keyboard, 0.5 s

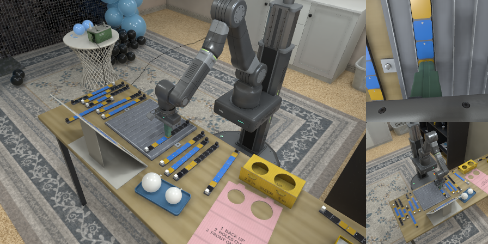R -47 811 889, 0 100 0, -73 0 68, 0. Base. Camera 841, 1 64 77, 100 -2 0

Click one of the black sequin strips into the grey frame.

> d1 f18 w1
